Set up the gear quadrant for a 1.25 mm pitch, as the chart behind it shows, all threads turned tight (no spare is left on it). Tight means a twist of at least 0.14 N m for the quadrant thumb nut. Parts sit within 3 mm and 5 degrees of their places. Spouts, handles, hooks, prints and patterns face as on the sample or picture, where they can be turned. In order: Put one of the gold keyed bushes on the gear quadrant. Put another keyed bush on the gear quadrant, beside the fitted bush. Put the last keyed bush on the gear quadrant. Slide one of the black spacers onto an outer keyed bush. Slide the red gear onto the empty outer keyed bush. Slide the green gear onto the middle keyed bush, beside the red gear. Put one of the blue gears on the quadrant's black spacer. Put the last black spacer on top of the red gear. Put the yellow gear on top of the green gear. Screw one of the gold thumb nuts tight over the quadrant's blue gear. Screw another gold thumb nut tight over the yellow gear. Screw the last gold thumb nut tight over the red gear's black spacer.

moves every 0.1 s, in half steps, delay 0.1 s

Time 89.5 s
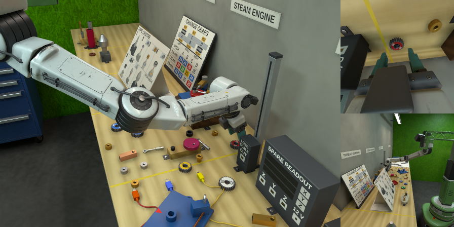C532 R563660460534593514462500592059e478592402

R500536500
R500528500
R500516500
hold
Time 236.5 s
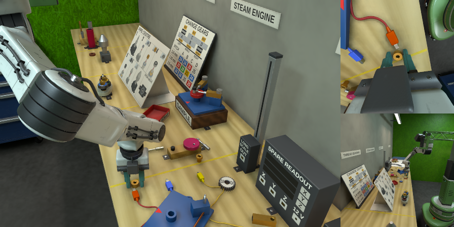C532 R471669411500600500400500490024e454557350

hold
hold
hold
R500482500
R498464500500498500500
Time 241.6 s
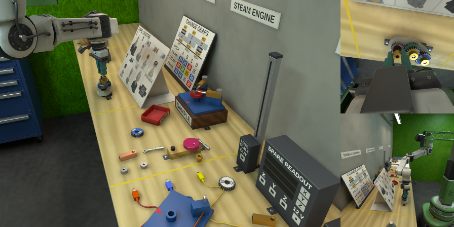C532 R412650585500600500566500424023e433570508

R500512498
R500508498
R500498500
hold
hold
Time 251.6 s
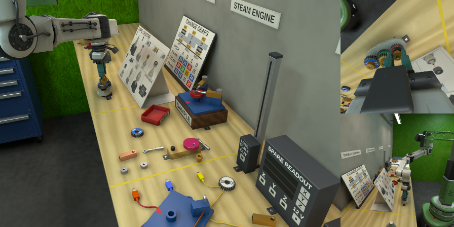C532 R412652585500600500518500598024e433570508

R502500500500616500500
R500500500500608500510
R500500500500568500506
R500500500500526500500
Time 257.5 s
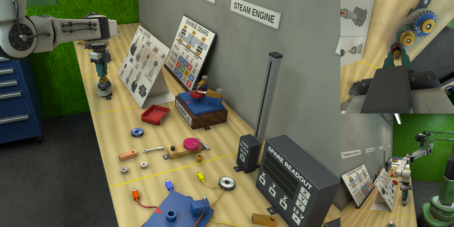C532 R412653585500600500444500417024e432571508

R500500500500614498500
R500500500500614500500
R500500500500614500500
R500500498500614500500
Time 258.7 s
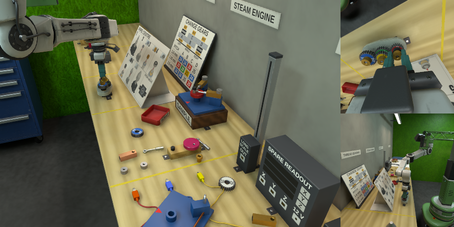C532 R412653585500600500507500600024e432571508

R500500500500616500500
R500500500500616500500
R500500500500606500510
R500500500500568500506
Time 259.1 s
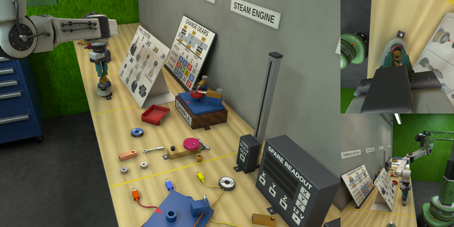C532 R412653585500600500578500563024e432571508

hold
R500500500500504500500
hold
hold
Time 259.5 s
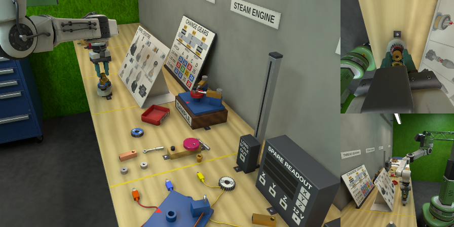C532 R412653585500600500584500554030e432571508

hold
hold
R500498500500454500500
R500498500500408500500
R500498500500388500500
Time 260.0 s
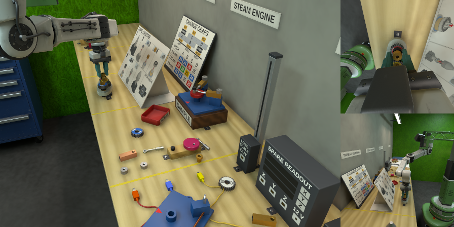C532 R412653585500600500570500571030e432571508

R500500500500386500500
R500500498500384500500
R500500498500386500500
R500498500500386500500
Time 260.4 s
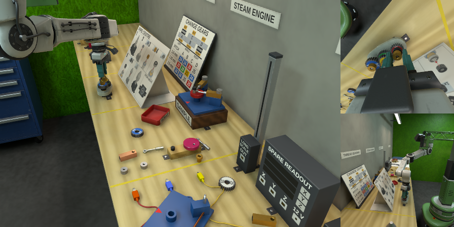C532 R412653585500600500505500600030e432571508

R500498500500386500500
R500500500500386500500
R500500500500386500500
R498500500500384500500
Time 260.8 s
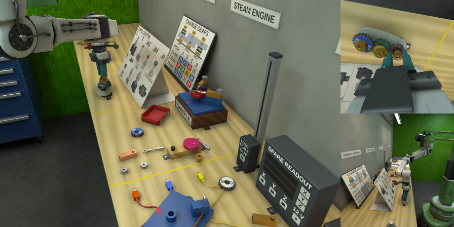C532 R413653585500600500423500563030e432571508

R498498500500384500500
R500498500500386500500
R500498500500386500500
R500500500500386500500
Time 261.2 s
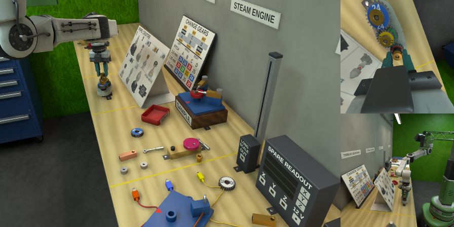C532 R412653585500600500400500495030e432571508

R500500500500386500500
R500500498500386500500
R500498498500386500500
R500498500500386500500
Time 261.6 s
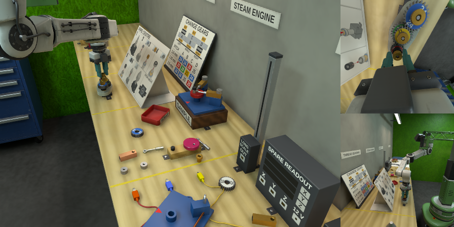C532 R412653585500600500445500416030e432571508

R500500500500386500500
R500500500498386500500
R500500500498384500500
R500498500500384500500
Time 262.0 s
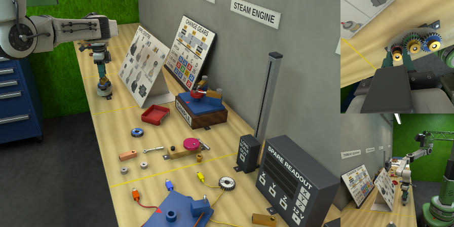C532 R412653585500600500526500403030e432571508

R500500500500394500500
R500500500500432500500
hold
hold
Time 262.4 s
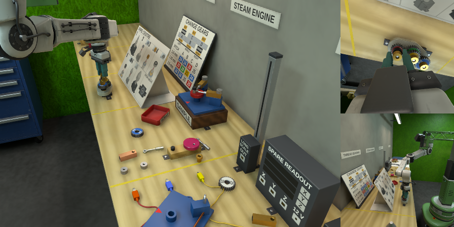C532 R412653585500600500576500435030e432571508

R500498498500500500483
hold
hold
hold
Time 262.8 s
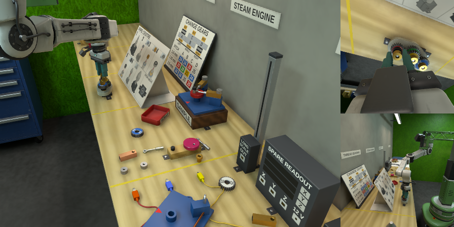C532 R412653585500600500577500436030e432571508

hold
hold
hold
hold
R500500500500546500500
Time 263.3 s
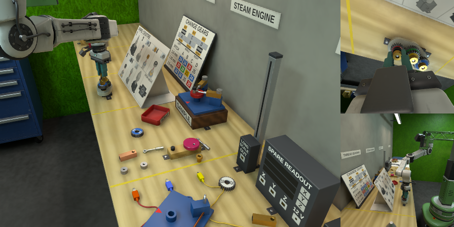C532 R412653585500600500577500436024e432571508

R500500500500594500500
R500500500500614500500
R502500500500614500500
R502500500500614500500
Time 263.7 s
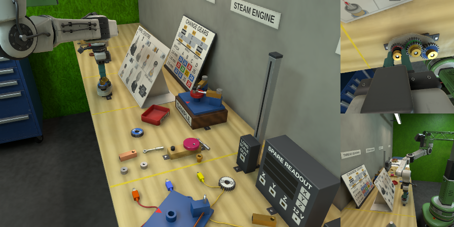C532 R412653585500600500524500403024e432571508

R502500500500614500500
R500500500500614500500
R500500500500614500500
R500500500500614500500
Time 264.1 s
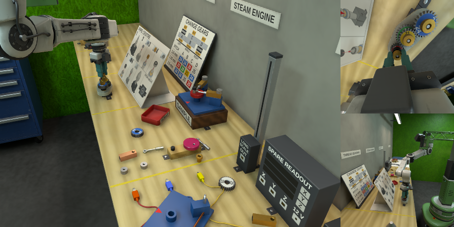C532 R412653585500600500444500417024e432571508

R502500500500616500500
R502500498500616500500
R502500498500614500500
R500500498500614500500
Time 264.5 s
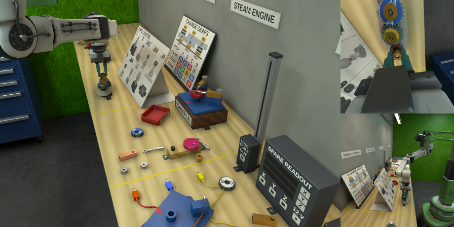C532 R412653585500600500401500487024e432571508

R500500498500614500500
R500500498500614500500
R500500498500614500500
R500500498500616500500
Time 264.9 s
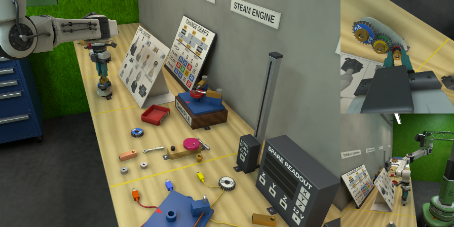C532 R412653585500600500431500572024e432571508

R500500498500616500500
R500500498500614500500
R500500500500614500500
R500500500500614500500
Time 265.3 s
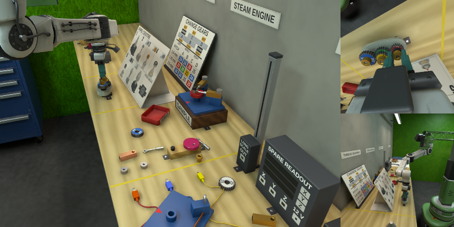C532 R412653585500600500497500600024e432571508

R500500500500614500500
R500500500500614500500
R500500500500608500510
R500500500500568500506
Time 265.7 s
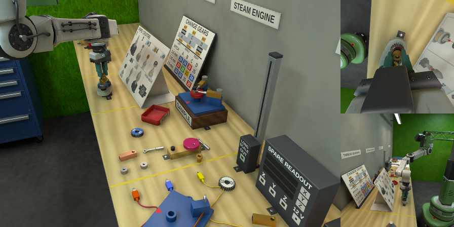C532 R412653585500600500578500563024e432571508

R500500500500526500500
hold
hold
hold
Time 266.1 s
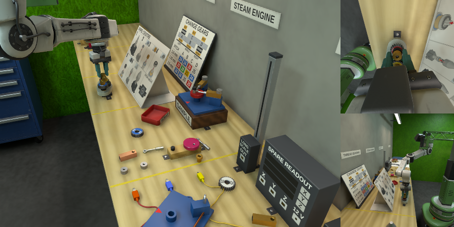C532 R412653585500600500585500553030e432571508

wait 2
R500500500500454500500
R500500500500406500500
R500498500500386500500
R500498500500386500500
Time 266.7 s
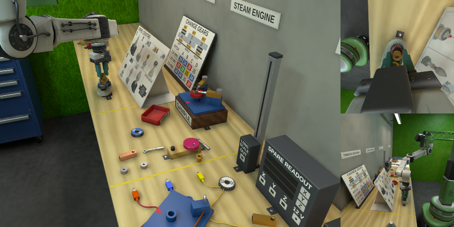C532 R413653585500600500563500578030e432571508

R500498500500386500500
R498500498500386500500
R498500498500386500500
R500500500500386500500
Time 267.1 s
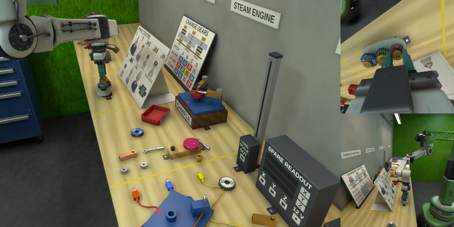C532 R412653585500600500484500599030e432571508

R502498500500386500500
R500498500500386500500
R500500500500386500500
R500500500500384500500
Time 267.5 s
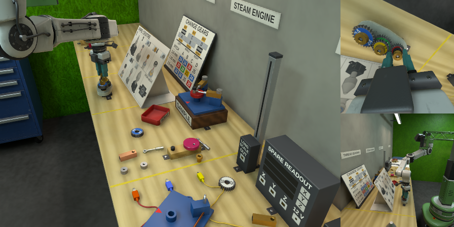C532 R412653585500600500416500555030e432571508

R500500500500384500500
R500498500500386500500
R498498500500386500500
R500498500500386502500
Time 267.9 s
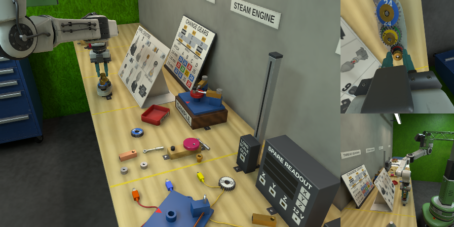C532 R413653585500600500403500474030e432571508

R500500500500386502500
R500500498500386500500
R500500498500386500500
R500500500500386500500
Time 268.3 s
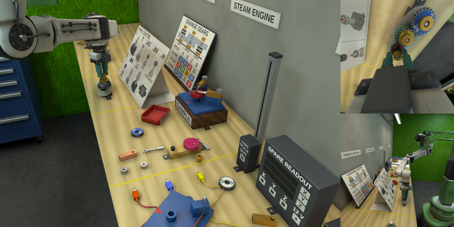C532 R412653585500600500454500411030e432571508

R500500500500386500500
R498498500500384500500
R500498500500384500500
R500500500500394500500
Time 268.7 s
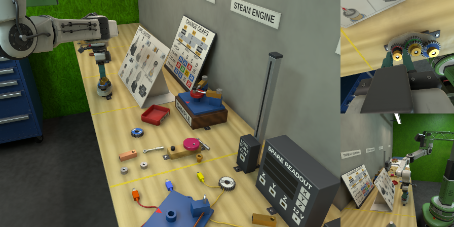C532 R412653585500600500536500407030e432571508

R500500498500432500500
hold
hold
R500500500500500500486
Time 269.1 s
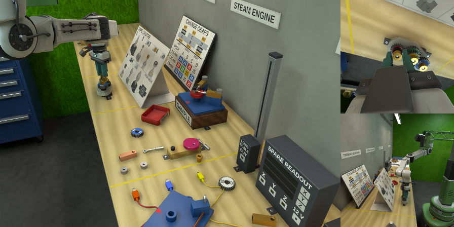C532 R412653585500600500577500436030e432571508

hold
R500498500
R500498500
hold
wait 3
